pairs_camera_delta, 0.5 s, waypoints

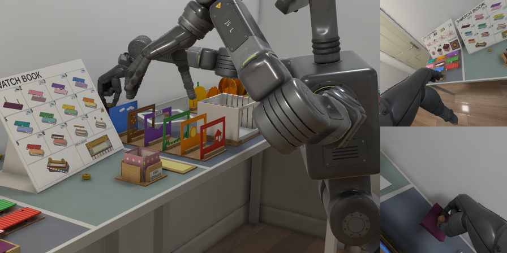R -269 -77 2120, -3 96 27, -95 -11 30, 4, tips 15 34 124, 16 61 125, 6 44 71, -10 40 63, -21 39 56. L -55 -67 1248, -2 96 27, 100 4 -7, 96, tips 15 12 123, 21 -106 124, 4 -106 125, -13 -107 122, -28 -104 102. Base. Camera 1384, 2 -96 -27

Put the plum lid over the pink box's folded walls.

R: position x=+42 y=-73 z=-74 rotation rx=+0.0 ry=+0.5 rz=+0.2 grip=-4 thumb thumb_x=+1 thumb_y=+12 thumb_z=-3 index index_x=+1 index_y=-10 index_z=-3 middle middle_x=+0 middle_y=+0 middle_z=-5 ring ring_x=+0 ring_y=+0 ring_z=-4 little little_x=+0 little_y=+0 little_z=-3 | L: position x=+0 y=+0 z=+0 | base forward=+0 left=+0 turn_left=+0.0
